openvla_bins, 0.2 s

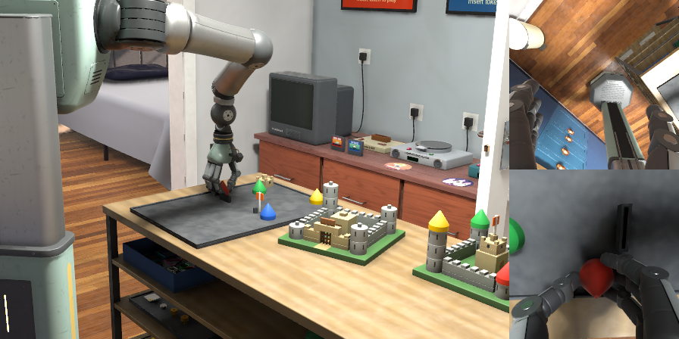R -97 59 2015, -2 97 25, -76 15 -63, 35, tips 0 -25 144, 23 17 146, 0 28 147, -23 16 145. L -685 -333 1915, -1 97 26, 99 4 -10, 126, tips 0 76 145, 23 -74 147, 0 -74 147, -23 -74 147. Base. Camera 613, 1 -96 -26

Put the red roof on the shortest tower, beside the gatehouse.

128 127 128 128 128 128 42 128 128 129 128 127 127 128 126 127 128 126 127 128 128 128 128 128 128 255 128 128 128 128 128 128 128 128 128 128 128 128 128 128 128
